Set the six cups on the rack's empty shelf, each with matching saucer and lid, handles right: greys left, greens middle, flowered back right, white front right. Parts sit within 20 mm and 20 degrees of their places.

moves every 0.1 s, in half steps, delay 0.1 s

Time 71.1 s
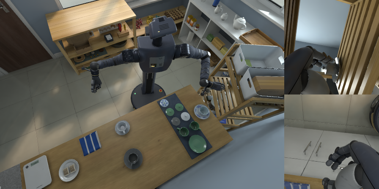C562 R393762390488533406504594533024t515527624i523567625m506566625r490540566l478539560e431768481 L680782415548576544416526547089t515506624i521403627m504400626r488400621l472400605e652747485

L479486443503524508500t500488500i500505499m500511500r500513500l501510504
L473482430505530511500t500490500i500507499m500511500r500513500l500510503
L470478422506534513500t500490500i500507499m500512500r500512500l500510501
L469480423506534513500t500489500i500509500m500512500r500512500l500512500
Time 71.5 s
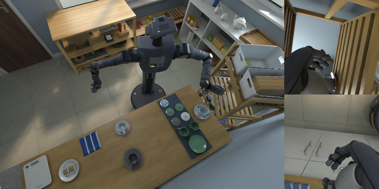C562 R393762390488533406504594533024t515527624i523567625m506566625r490540566l478539560e431768481 L674778399551579535427517566065t515492625i521410626m504415626r488417621l473414609e656746475

L467482424504534514500t500490500i500510500m500511500r500505500l500506500
L462482427504536514500t500492500i500511500m500506500r500504500l500505500
L451484436504536514500t500498500i500509500
L441486443504534514500t500498500
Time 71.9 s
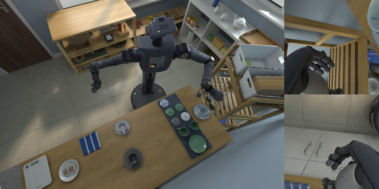C562 R393762390488533406504594533024t515527624i523567625m506566625r490540566l478539560e431768481 L667774384551582526443509582044t515482625i521422626m504425626r488424621l473422609e657746467

L436488446505534511500t500497499i500501499m500501499
L436490446505534511500t500499500i500501500
L435490448504534514500
L433490450504534514500
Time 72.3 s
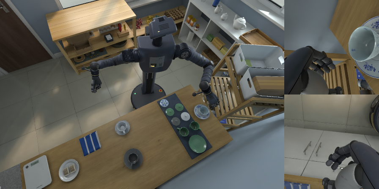C562 R393762390488533406504594533024t515527624i523567625m506566625r490540566l478539560e431768481 L651772370548586516469500595040t515481625i521425626m505426625r488425621l473423609e654751455

L429492457506534513500
L424496465506534513500
L419500472504534514500
L417500476504534514500
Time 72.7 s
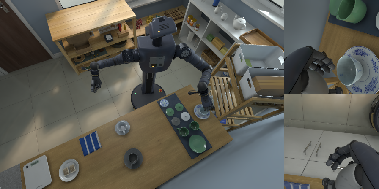C562 R393762390488533406504594533024t515527624i523567625m506566625r490540566l478539560e431768481 L634771361542590507496494600040t515481625i520426626m505426625r488425621l473423609e651755446

L418500478506534513500
L418500478506532513500
L417504483506532513500
L415506489506534513500
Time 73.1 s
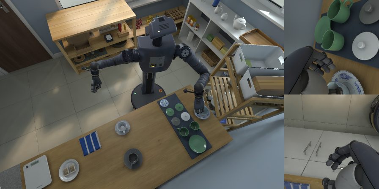C562 R393762390488533406504594533024t515527624i523567625m506566625r490540566l478539560e431768481 L617771357536593502519491598040t515481625i520426626m505426625r488425621l473423609e647757439

L416506498504534514500
L418508504504534514500
L417510507506534513500
L416510509506534513500
